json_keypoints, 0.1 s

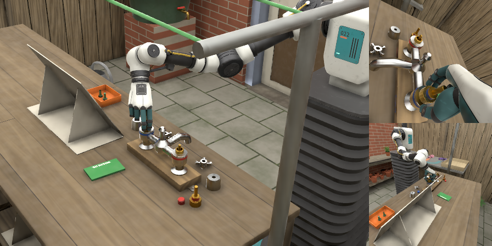R 570 -422 122, 0 0 -100, 63 78 0, 40, tips 15 19 124, 24 74 125, 6 75 125, -10 40 66, -22 39 59. Base. Camera 1464 645 949, -61 -60 -51, -71 70 2
{"arm": {"points": [570.3, -421.4, 242.0, 551.3, -445.2, 122.0, 589.0, -398.2, 121.9], "thumb": [15.3, 19.2, 124.3], "index": [24.0, 74.3, 125.0], "middle": [6.0, 74.5, 125.0], "ring": [-10.0, 40.1, 65.6], "little": [-21.7, 39.1, 59.2]}, "base": [0.0, 0.0, 0.000]}

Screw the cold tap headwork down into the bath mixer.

{"arm": {"points": [571.6, -421.3, 241.9, 559.3, -444.2, 121.9, 582.5, -398.4, 121.8], "thumb": [15.3, 24.1, 124.3], "index": [24.0, 70.3, 125.0], "middle": [6.0, 70.6, 125.0], "ring": [-10.0, 40.2, 65.7], "little": [-21.4, 39.1, 58.8]}, "base": [0.0, 0.1, 0.000]}
